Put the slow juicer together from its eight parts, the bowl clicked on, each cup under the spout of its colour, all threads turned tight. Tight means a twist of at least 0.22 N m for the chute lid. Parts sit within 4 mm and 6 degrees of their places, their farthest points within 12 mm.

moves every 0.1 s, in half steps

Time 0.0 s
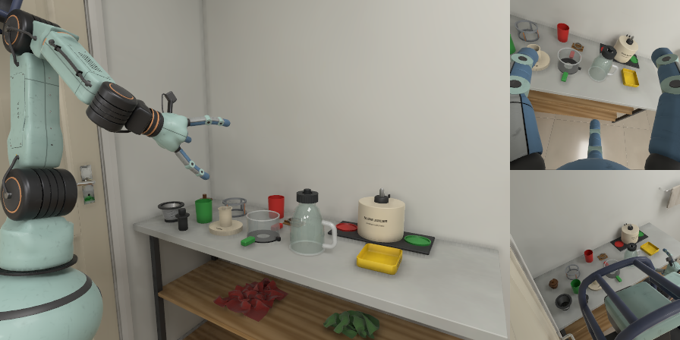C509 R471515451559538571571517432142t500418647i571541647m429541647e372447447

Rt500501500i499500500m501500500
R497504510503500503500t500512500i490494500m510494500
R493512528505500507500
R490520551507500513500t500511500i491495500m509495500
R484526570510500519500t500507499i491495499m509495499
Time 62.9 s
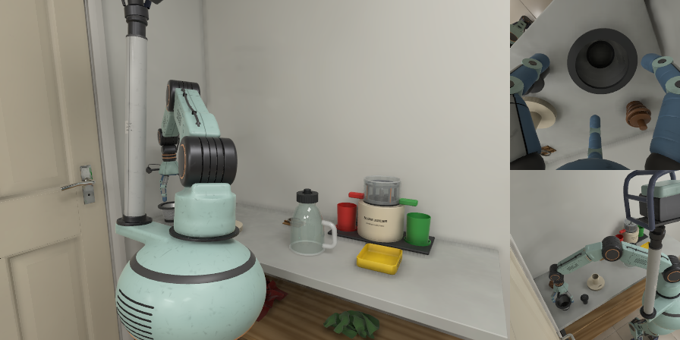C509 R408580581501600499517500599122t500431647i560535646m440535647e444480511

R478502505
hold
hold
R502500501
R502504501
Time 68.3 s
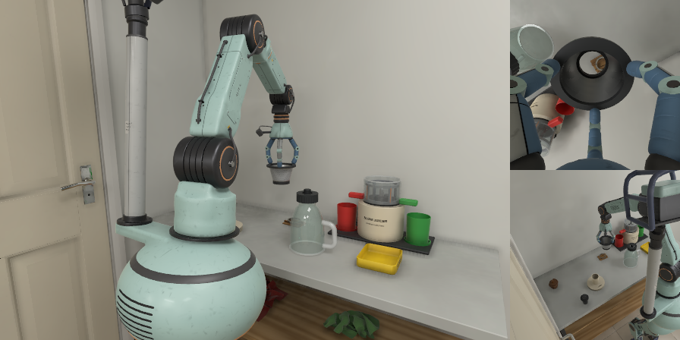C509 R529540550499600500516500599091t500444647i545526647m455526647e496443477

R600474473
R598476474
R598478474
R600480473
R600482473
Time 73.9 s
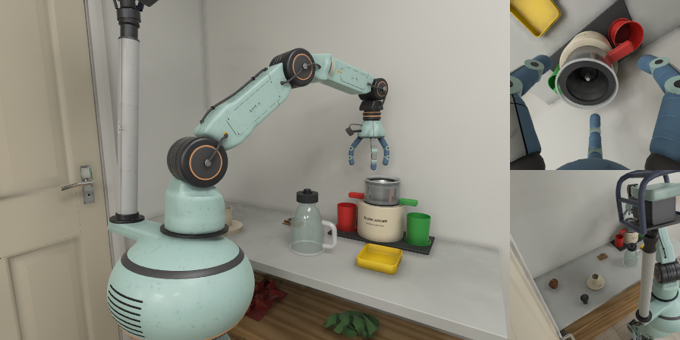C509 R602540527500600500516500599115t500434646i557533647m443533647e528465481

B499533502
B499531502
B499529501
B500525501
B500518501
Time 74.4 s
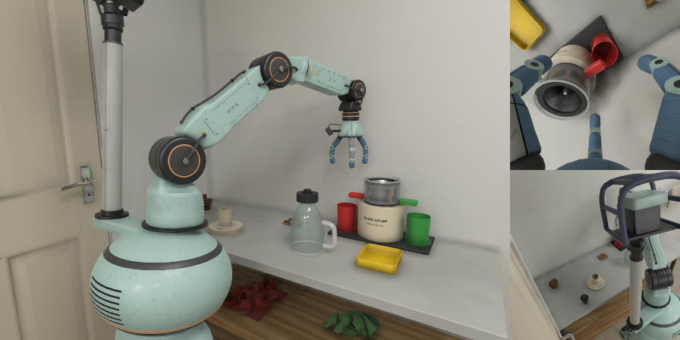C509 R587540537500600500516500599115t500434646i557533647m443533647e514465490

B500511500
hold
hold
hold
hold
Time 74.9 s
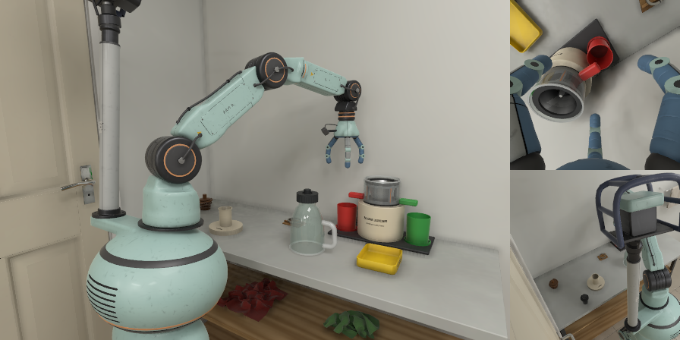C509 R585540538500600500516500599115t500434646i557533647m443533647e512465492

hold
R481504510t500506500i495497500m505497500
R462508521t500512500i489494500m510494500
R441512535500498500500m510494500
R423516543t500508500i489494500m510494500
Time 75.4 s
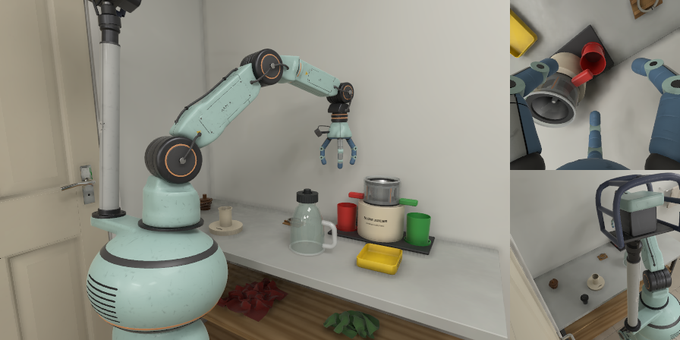C509 R577542543500600500515500599097t500444646i549528647m451529647e507462493

R414518549t500504500i489494500m510494500
R409520552500498500500t500504500i490494500m510494500
R407520554t500505500i490494500m510494500
R406520555t500507500i490494500m510494500
R406520552502498501500t500511500i490494500m510494500
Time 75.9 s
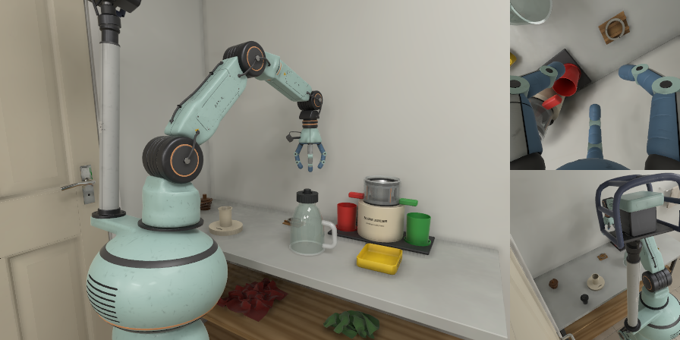C509 R552548557501600500514500599071t500451646i535520647m465521647e495456498

R409520552t500512500i490494500m511494500
R409520552t500512500i496497500m506497500
R407520554499498502500t500512500i496498500m505497500
R407520554t500503500
R407520554502498501500t500505499i490494497m510494497
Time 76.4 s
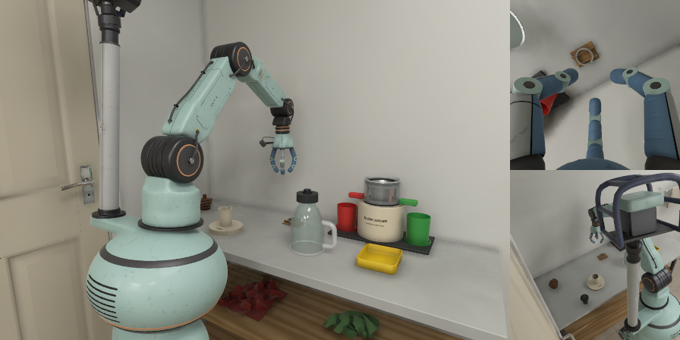C509 R527553571501600500512500599045t500468647i526515647m475515647e485454504

R406520552502498501500t500504500i498499500m502499500
R407520551t500508498i492495497m508495497
R409520552502498501500t500503500i503502501m497502501
R407520554
R409520552499498502500
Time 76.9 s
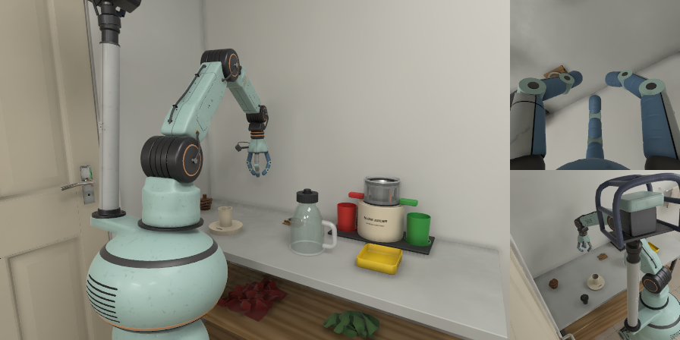C509 R501559586501600500511500599035t500473646i522513646m479512646e475457512

R407522554t500500501
R409520552502498501500
R409520552
R409520552502498501500
R407520554
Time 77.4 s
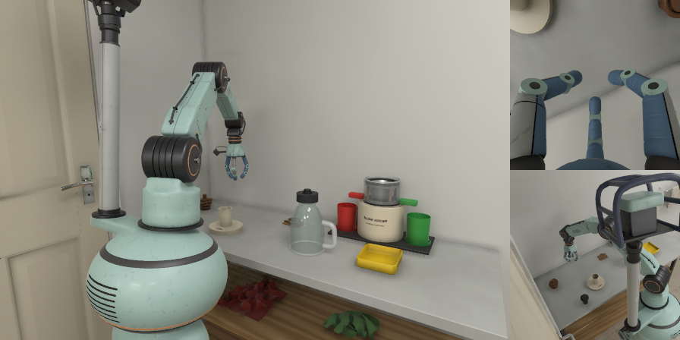C509 R476564600500600500509500600039t500473647i524514646m477514646e465465522

R406520552502498501500
R406520552
R409520552500498500500
R409522552
R414520549502498501500
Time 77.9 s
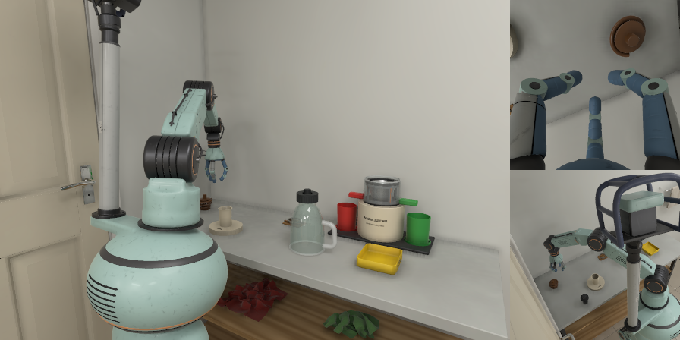C509 R450570615501600499508501600039t500473647i524514646m477514646e452480533

R422516545
R438514535502498501500
R457510524
R480504512
R495502503
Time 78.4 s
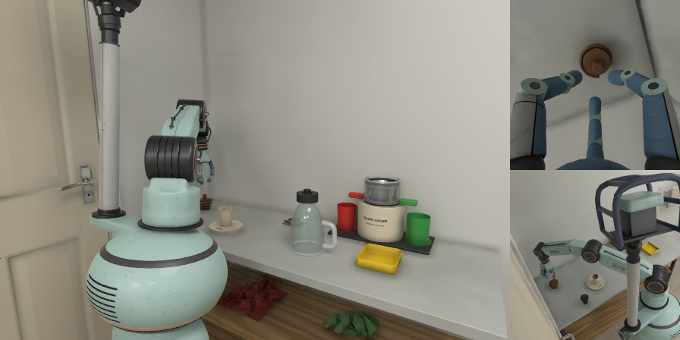C509 R435573623500600500506500600039t500473647i524514646m477514646e444494538

hold
hold
hold
R500516503
R502534504
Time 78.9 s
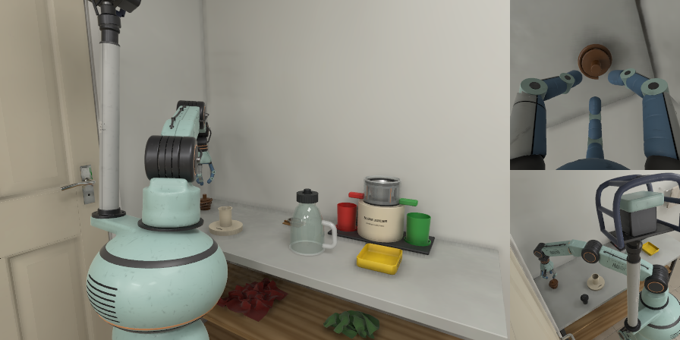C509 R436576624500600500506500600039t500473647i524514646m477514646e444495538

R503550505
R503558505t500505500i496498500m504498500
R503558505
R500550503t500505500m504498500
R500540500t500505500i496498500m504497500
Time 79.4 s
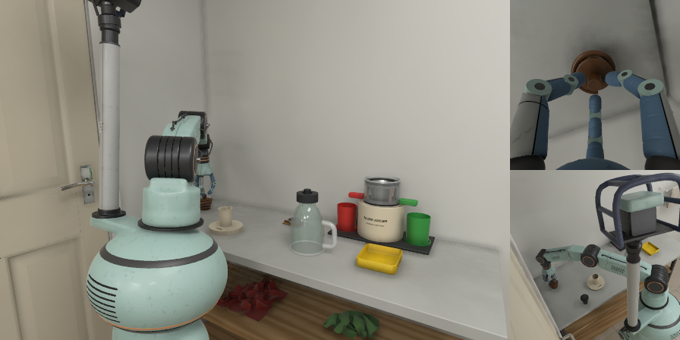C509 R436590625500600500506500600030t500478647i520512646m480512646e444504541

R500530500t500505500i496498500m504497500
R500516500t500505500
Rt500505500i496498500m504498500
Rt500505500i496498500m504498500
Rt500500499i496498500m504498500
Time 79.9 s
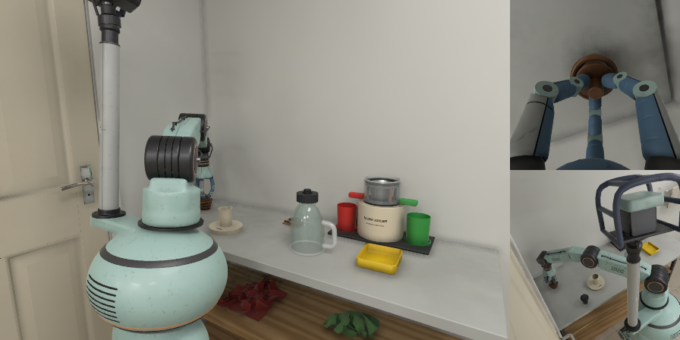C509 R436593624500600500506500600018t500485647i515509646m485509647e444506541

Rt500499500i496497500m500499500
Rt500502499i499499499m502499499
Rt500515494i485491491m516491491
Rt500523488i475486482m527485482
Rt500523487i474485481m527484480
hold
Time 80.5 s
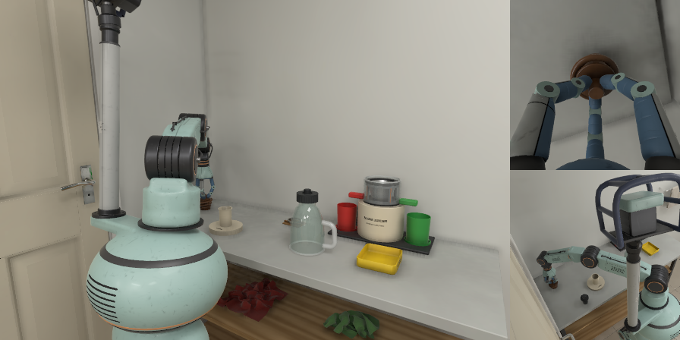C509 R436593625500600500506500600013t500487646i513508646m487508646e444506541

hold
R500486500
R500474500
R500464500
R501458498t500522486i473484480m528484479
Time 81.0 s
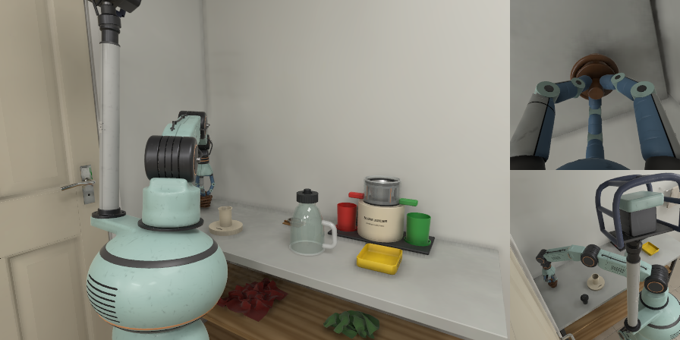C509 R436588625500600500506500600013t500487646i513508645m487508646e444503541

R501460498t500525484i470483476m531482475
R500468500t500527482i468481473m534481472
R500484500t500528481i466480471m535480469
hold
hold
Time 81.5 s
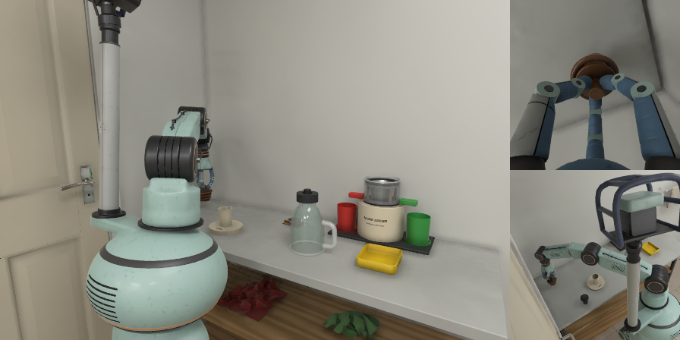C509 R436582625500600500506500600013t500487646i513508645m487508646e444500540

hold
B500497500
B500492500
B500487500
B500482500
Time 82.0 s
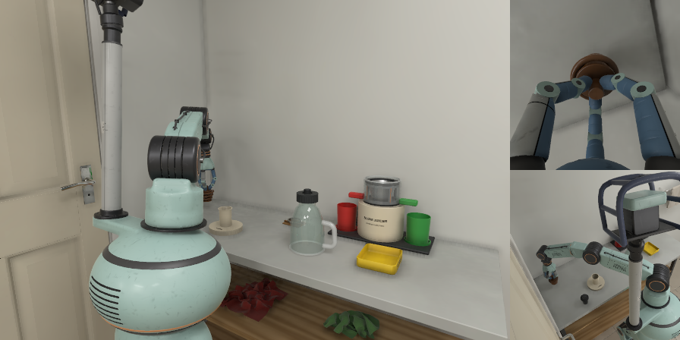C509 R440582622500600500506500600013t500487646i513508645m487508646e447500538

B501477499
B501474499
B500470499
B500467500
B501466500
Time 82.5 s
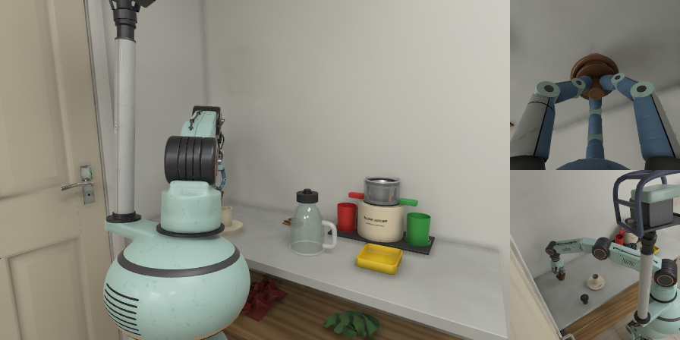C509 R453582614500600500507500600013t500487646i513508645m487508646e460500530

B501465499
B501464499
B500465499
B500465499
B500467500
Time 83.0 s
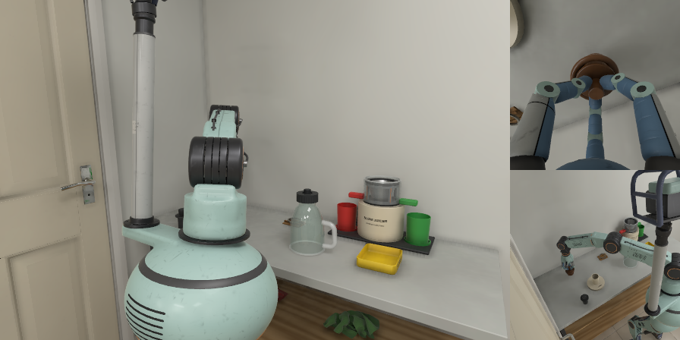C509 R470582603500600500507500600013t500487646i513508645m487508646e476500519

B501470500
B501474499
B500478499
B500483500
B500488500
